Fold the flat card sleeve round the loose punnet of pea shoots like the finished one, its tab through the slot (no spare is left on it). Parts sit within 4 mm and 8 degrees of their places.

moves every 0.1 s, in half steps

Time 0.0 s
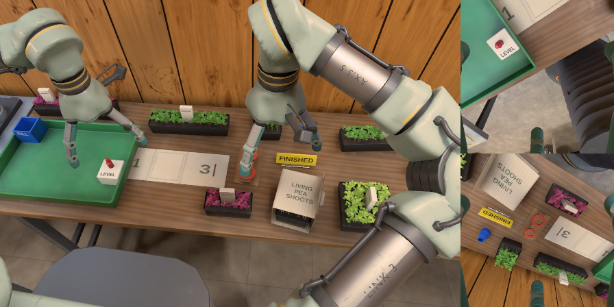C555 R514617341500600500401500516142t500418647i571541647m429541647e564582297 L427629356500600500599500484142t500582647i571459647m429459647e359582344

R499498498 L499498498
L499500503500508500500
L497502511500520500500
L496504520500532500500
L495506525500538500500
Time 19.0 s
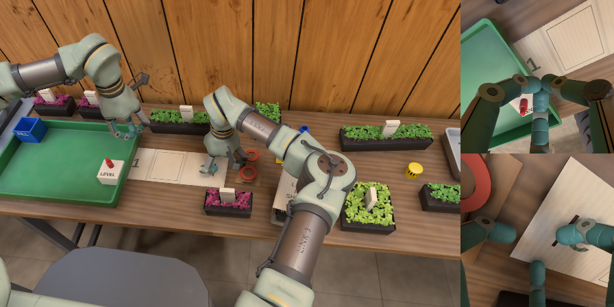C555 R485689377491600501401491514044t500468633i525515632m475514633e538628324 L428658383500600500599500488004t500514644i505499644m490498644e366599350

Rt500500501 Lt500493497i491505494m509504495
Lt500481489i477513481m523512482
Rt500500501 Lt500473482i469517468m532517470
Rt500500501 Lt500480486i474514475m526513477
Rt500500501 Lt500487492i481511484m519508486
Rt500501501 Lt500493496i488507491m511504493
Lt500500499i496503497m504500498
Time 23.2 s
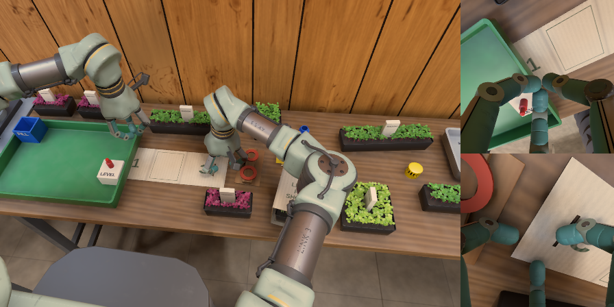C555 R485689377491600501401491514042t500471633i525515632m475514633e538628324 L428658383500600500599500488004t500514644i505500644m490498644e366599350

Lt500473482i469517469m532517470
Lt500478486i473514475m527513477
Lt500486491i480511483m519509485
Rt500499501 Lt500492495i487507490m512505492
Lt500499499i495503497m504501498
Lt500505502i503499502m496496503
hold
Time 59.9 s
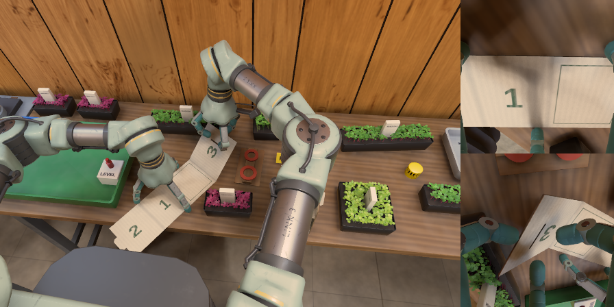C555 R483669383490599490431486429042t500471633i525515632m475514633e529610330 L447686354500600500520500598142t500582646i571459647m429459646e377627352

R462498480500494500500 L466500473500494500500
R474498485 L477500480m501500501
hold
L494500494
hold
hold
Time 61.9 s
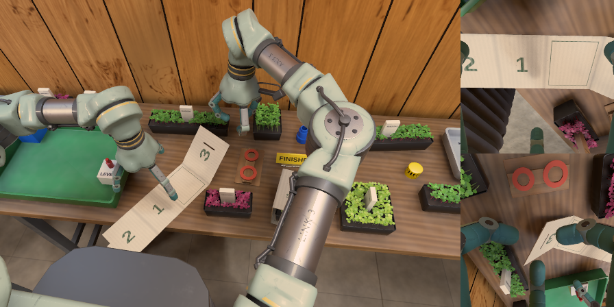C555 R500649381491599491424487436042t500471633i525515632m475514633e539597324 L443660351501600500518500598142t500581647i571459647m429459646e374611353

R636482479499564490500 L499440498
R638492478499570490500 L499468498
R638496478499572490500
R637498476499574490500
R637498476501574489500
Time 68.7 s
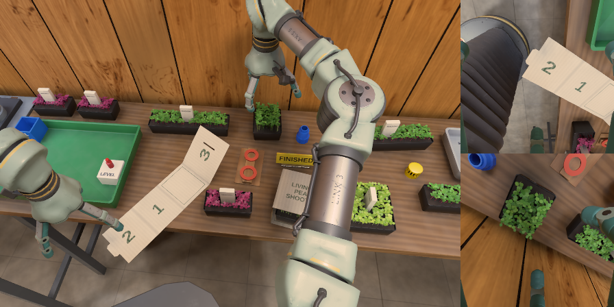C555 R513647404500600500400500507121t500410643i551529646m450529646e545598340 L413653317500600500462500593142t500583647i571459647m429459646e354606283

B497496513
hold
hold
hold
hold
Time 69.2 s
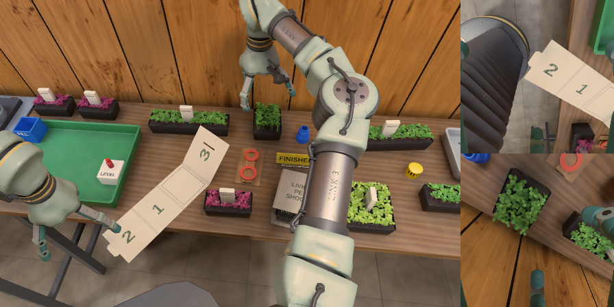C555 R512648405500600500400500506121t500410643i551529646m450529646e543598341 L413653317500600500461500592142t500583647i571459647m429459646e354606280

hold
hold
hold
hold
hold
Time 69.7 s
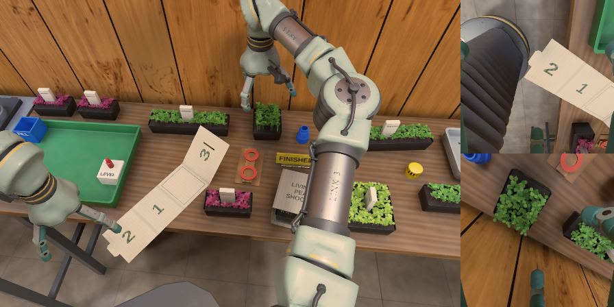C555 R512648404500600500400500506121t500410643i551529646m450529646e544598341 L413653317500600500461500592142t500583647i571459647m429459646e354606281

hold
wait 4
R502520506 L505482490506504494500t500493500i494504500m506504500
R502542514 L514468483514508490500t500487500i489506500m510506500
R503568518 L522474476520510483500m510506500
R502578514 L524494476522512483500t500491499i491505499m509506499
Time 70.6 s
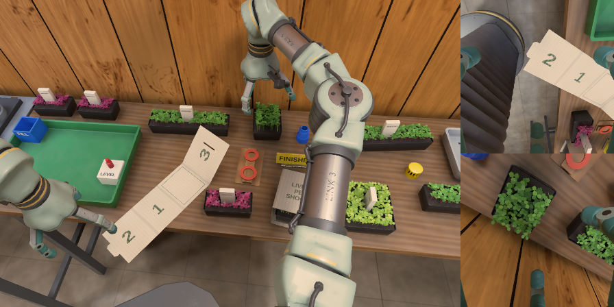C555 R512655407500600500400500506121t500410643i551529646m450529646e542601342 L416650315506600507465495594125t500570647i561465647m439465647e352606279

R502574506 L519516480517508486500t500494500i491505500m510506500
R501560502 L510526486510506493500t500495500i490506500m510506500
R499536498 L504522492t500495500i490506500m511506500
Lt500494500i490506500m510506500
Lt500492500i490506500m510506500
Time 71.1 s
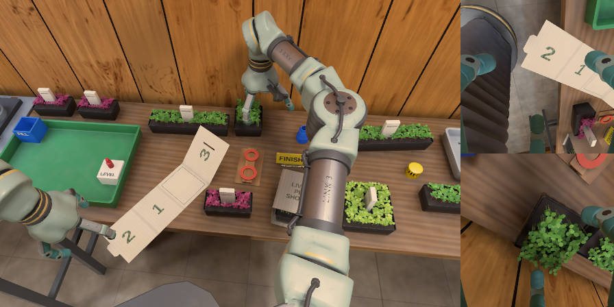C555 R513665408500600500400500506121t500410643i551529646m450529646e542607343 L418653313511599513468491594097t500561647i547473647m454474647e349612277

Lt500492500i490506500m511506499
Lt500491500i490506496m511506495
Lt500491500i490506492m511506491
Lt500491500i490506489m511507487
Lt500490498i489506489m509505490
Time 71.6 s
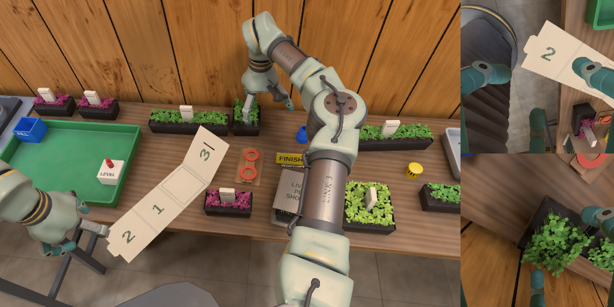C555 R513665408500600500400500506121t500410643i551529646m450529646e542608343 L418654313511599513468491594062t500548647i531482638m471483636e349612277

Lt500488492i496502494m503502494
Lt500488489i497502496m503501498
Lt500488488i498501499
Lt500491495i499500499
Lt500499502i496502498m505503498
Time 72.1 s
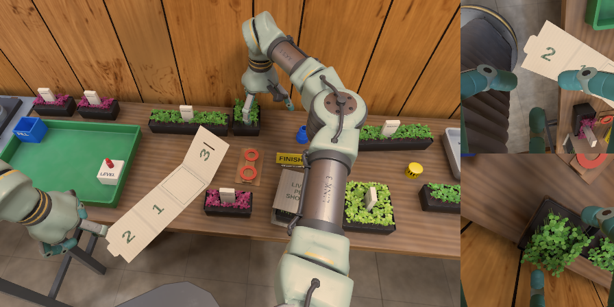C555 R513665408500600500400500506121t500410643i551529646m450529646e542608343 L418654313511599513468491594045t500531634i526485633m475485632e349612277

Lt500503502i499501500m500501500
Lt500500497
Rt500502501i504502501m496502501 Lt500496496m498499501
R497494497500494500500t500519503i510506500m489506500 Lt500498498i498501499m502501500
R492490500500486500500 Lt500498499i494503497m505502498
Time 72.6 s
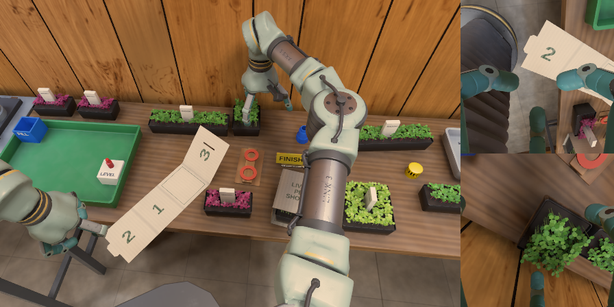C555 R512665408500600500400500505124t500420646i556532647m444533647e542607343 L418654313511599513468491594041t500530633i524486632m476486632e349612277

R482488503500474500500 Lt500498499i499501500m501500500
R475486508500462500500t500505500 Lt500499499i502499501m498499501
R471490509500454500500
R469494509502450499500
R471498509502452499500 Lm499499500
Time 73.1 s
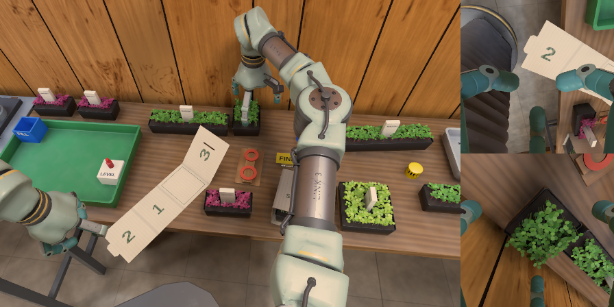C555 R507664410500600500403500477124t500430647i560535647m439535646e536606345 L417654313511599513468491594042t500529632i525486633m475486633e349612277

R473502508502456499500
R479504507500464500500
R482506503500472500500
R487504500500480500500
hold
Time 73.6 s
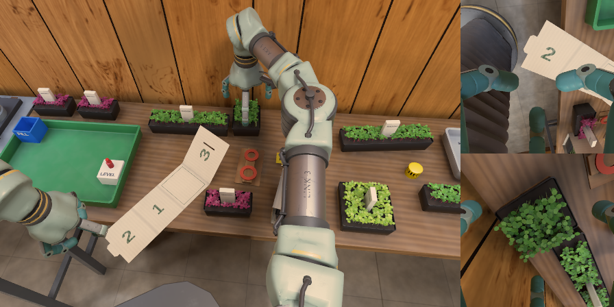C555 R504665412500600500410500456124t500430647i560535647m439535646e530606346 L417654313511599513468491594042t500529632i525486633m475485633e349612277

hold
hold
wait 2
R499500496
R499506496
R499510496
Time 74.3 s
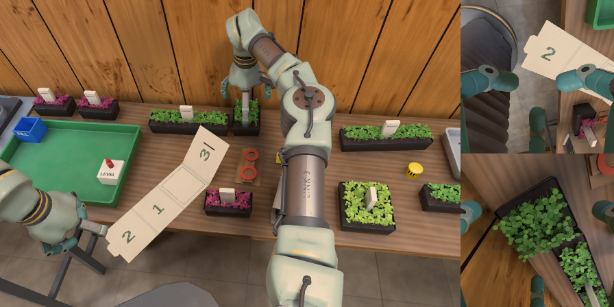C555 R504666412500600500411500455124t500430647i560535647m439535646e530607346 L418654313511599513468491594042t500529632i525486633m475485633e349612277

R498510494
R498510494
R498510494
R501510496
R501510496
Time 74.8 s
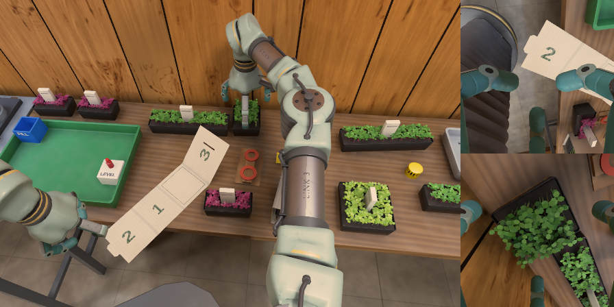C555 R503668412500600500411500455124t500430647i560535647m439535646e530608346 L418654313511599513468491594042t500529632i525486633m475485633e349612277

hold
hold
hold
R498500494t500501500i499499500m501499500
R499510496t500505500i496497500m505497500
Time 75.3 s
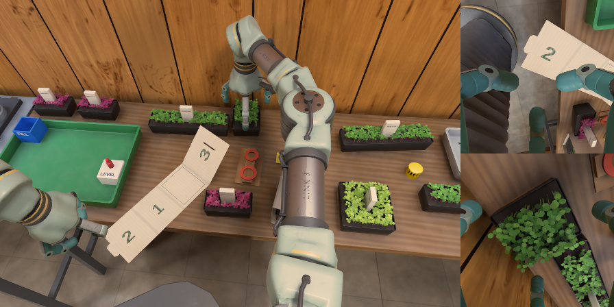C555 R504670412500600500411500455123t500430647i560535647m440535646e530609346 L418654313511599513468491594042t500529632i525486633m475485633e349612277

R499524496
R499538496t500504500i495498500m505497500
R498548494t500502500i495498500m505497500
R498546494t500502500i495498500m505497500
R498536494t500502500i495497500m505497500
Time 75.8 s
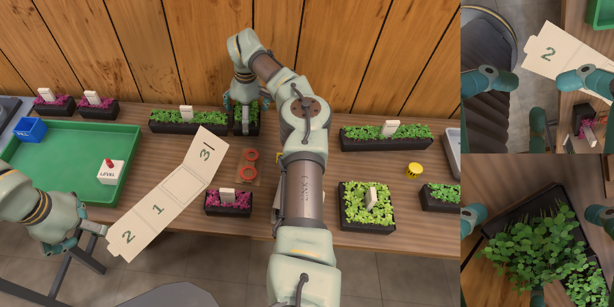C555 R503678412500600500411500455108t500436647i553531646m447530646e530614346 L418654313511599513468491594042t500529632i525486633m475485633e349612277

R499522496t500503500i495497500m505497500
R499508496t500504500i495497500m505497500
Rt500504500i495497500m505497500
Rt500504500i495497500m505497500
Rt500504500i500499500m505497500
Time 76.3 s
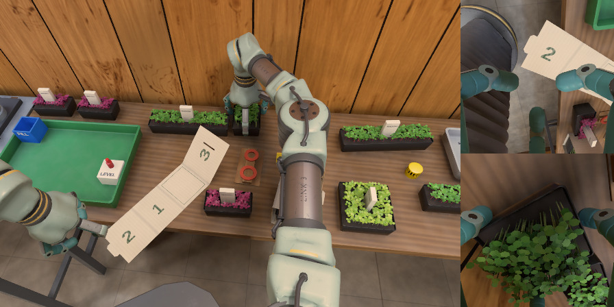C555 R503681412500600500411500455095t500441647i547527646m454527646e530615346 L418654313511599513468491594042t500529632i525486633m475485633e349612277

Rt500504500m500500501
Rt500501500i498499500m502499500
Rt500504500i493496500m506496500
Rt500505500i491495500m509494499
Rt500507500i491495499m510494499
hold
hold
Ri492496500
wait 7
Rm508494500
hold
hold
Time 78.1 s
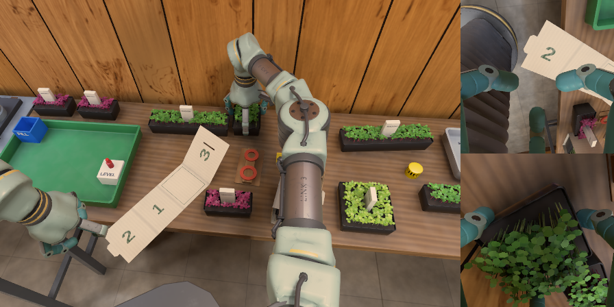C555 R503681412500600500411500455092t500442646i545526647m455526647e530615346 L418654313511599513468491594042t500529632i525486633m475485633e349612277

R501486496
R503474495
R503460495
R505452494
R503448495
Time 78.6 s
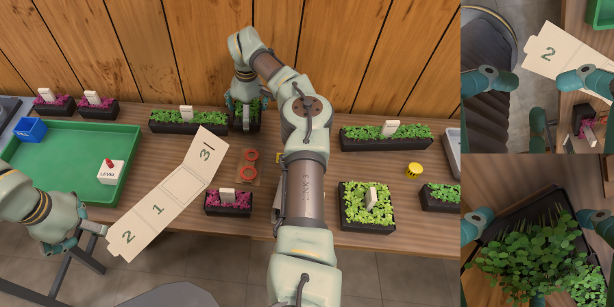C555 R504675412500600500411500455092t500442646i545526647m455526647e530613346 L418654313511599513468491594042t500529632i525486633m475485633e349612277

R503454495
R501466496
hold
R500490494
hold
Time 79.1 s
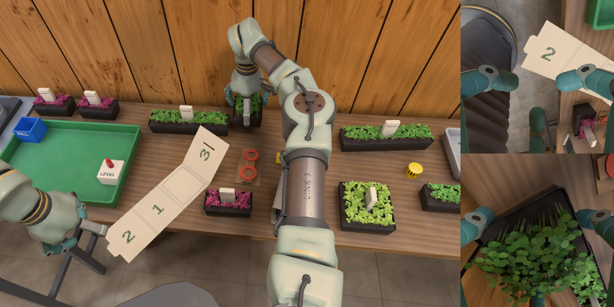C555 R504671412500600500411500455092t500442646i545526647m455526647e531610346 L418654313511599513468491594042t500529632i525486633m475485633e349612277

hold
hold
R499466496
R498436494500498500500
R488404483500494500500
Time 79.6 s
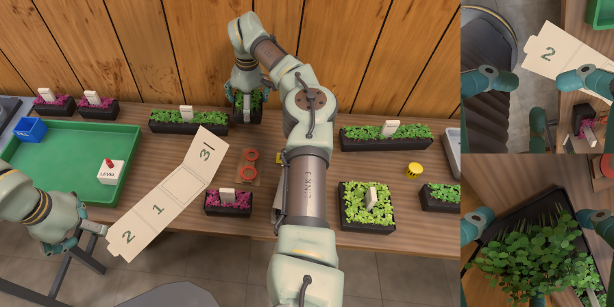C555 R504665412500600500411500454092t500442646i545526647m455526647e531608346 L418654313511599513468491594042t500529632i525486633m475485633e349612277

R475394466500486500500i494496500m509493499
R452412439501472497500
R432440416499460498500
R417470400500452500500
R410486392500450500500 L497498499
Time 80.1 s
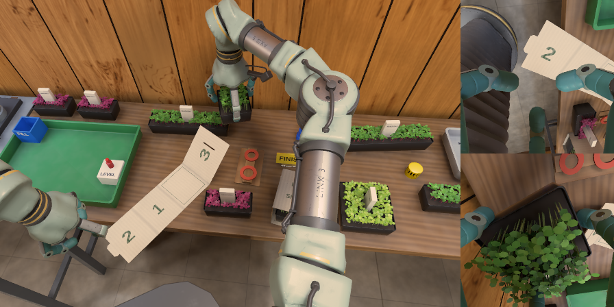C555 R495652401501600500421501438092t500442646i545526647m455525647e536598344 L418654313511599513468491594042t500529632i525486633m475485633e349612277

R407492390500448500500
R407496389498446501500
R409496388498446501500
R409496388498446501500
R409496390500446500500
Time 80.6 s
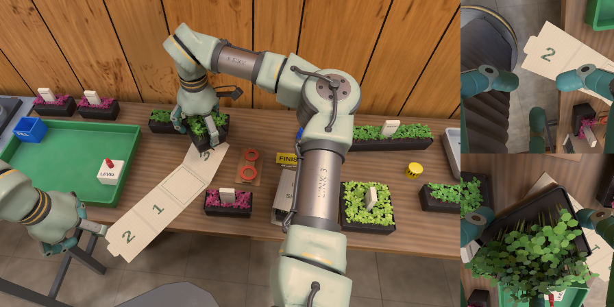C555 R474652377500600501453501412092t500442646i545526647m455525647e537597343 L417654313511599513468491594042t500529632i525486633m475485633e349612277

R410502392500448500500
R414524399498452501500
R425548412498458501500
R449578438498470501500
R472596465500482500500 L501498497
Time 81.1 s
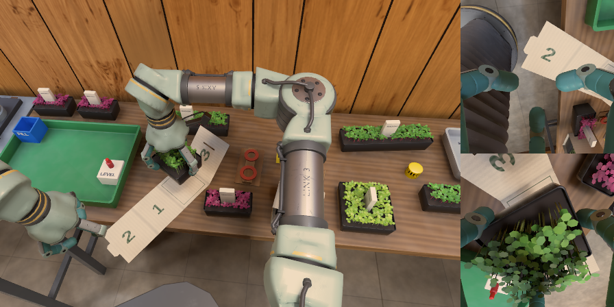C555 R459661360501600500481500402092t500442646i545526647m455525647e528601346 L417654313511599513468491594042t500529632i525486633m475485633e349612277

R490594482
R498576492
R501546496
hold
hold
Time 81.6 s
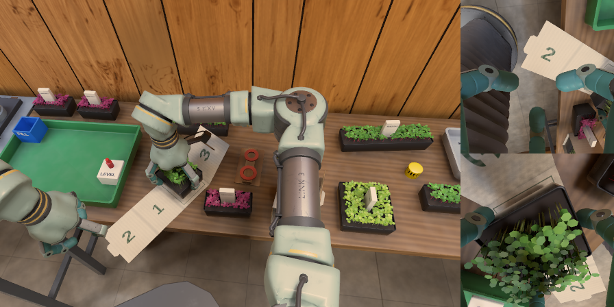C555 R458673359501600500483500401092t500442646i545526647m455525647e527610347 L417654313511599513468491594042t500529632i525486633m475485633e349612277

R499498498
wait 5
R502496499
hold
hold
R499496498
hold
hold
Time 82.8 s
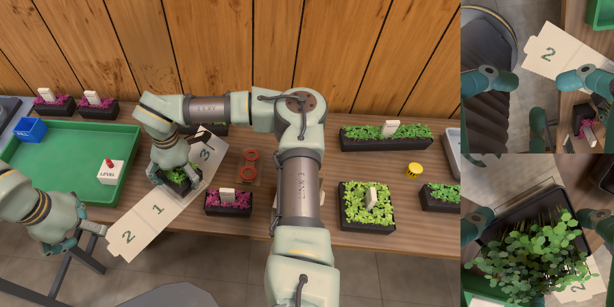C555 R458674359500600500483500401092t500442646i545526647m455525647e527610347 L417654313511599513468491594042t500529632i525486633m475485633e349612277

R499510498
R499524498
R499536498500502500500
R499534498
R499522498
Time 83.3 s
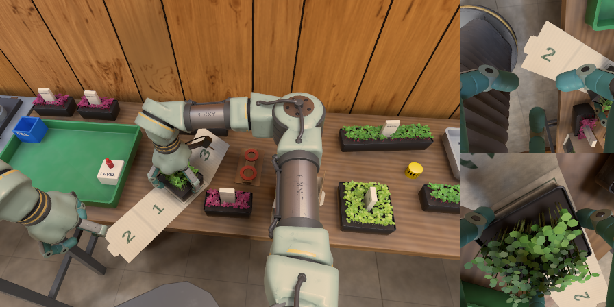C555 R458679359501600500482500402092t500442646i545526647m455525647e527613347 L417654313511599513468491594042t500529632i525486633m475485633e349612277

hold
R501502496
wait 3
Rt500503500i497498500m504497500
Rt500501500i500500501m500500501
Rt500499500i501501500m499501500
R499498498t500497500i503502500m498501500
Rt500496500i504502500m497502500
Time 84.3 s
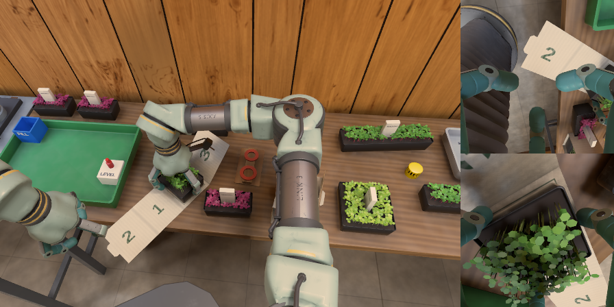C555 R458680359500600500482500402095t500440646i547526647m454526647e527614347 L417654313511599513468491594042t500529632i525486633m475485633e349612277

Rt500492500i508505500m491505500
Ri509506500m490506500
Rt500497500
hold
hold
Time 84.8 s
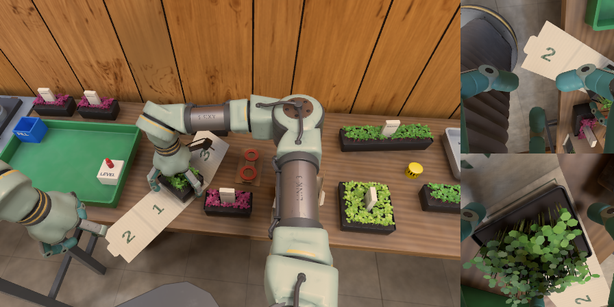C555 R458680359500600500482500402115t500434646i556533647m444532647e527614347 L417654313511599513468491594042t500529632i525486633m475485633e349612277

hold
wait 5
R501486497
R501468497
R499440498
R499414498
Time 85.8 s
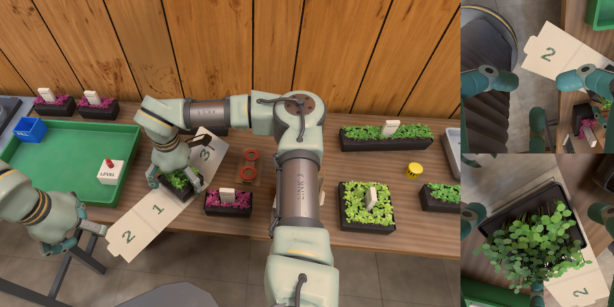C555 R458675359500600500482500402115t500434646i557533647m443532647e527612347 L417654313511599513468491594042t500529632i525486633m475485633e349612277

R499400498
R501402496
R501422497
hold
R499478498
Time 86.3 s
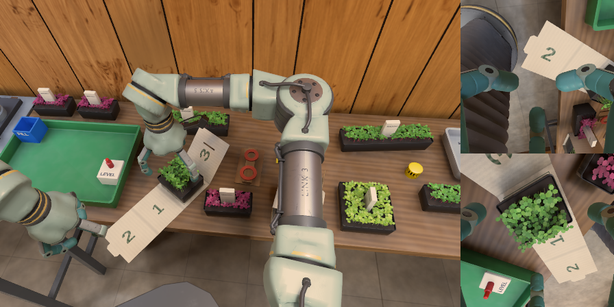C555 R458660359500600500482500402115t500434646i557533647m443532647e527601346 L417654313511599513468491594042t500529632i525486633m475485633e349612277

hold
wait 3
Rt500497501i503501500m497502500
Rt500492501i507504500m493504500
Rt500488501i511507500m489507500
Rt500490500i512507499m488507499
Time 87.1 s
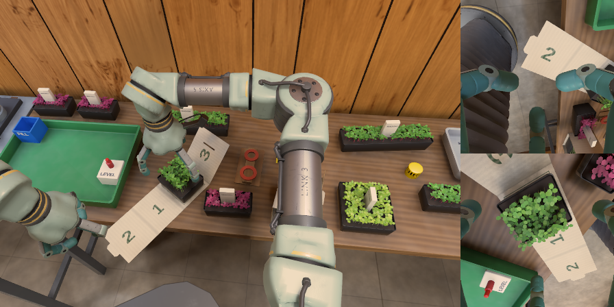C555 R458659359500600500482500402125t500429647i561535647m439535647e527601346 L417654313511599513468491594042t500529632i525486633m475485633e349612277

Rt500491499
Rm496502500
hold
hold
R506496505498504501500t500506500i495497500m505498500 L501506497
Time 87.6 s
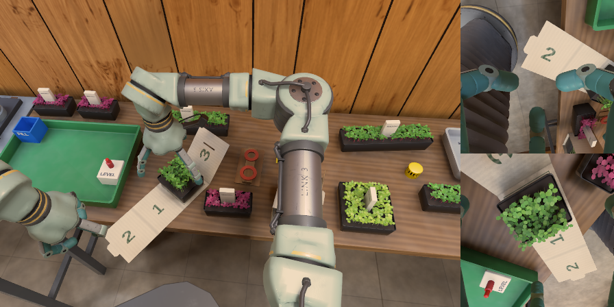C555 R458659359500600500482500402142t500418646i571541646m428541647e527601346 L417654313511599513468491594042t500529632i525486633m475485633e349612277

R512494511499508503500t500513500i489493500m511494500 L502516499
R518492517499512503500t500512500i489494500 L503528501498500501500
R522490523499516503500t500510500i490494500m509494500 L503534503
R525490528499520503500t500506500i489494500m510494500 L503540503
R528488531496522501500t500505500i489494500m510494500 L505544503499500503500
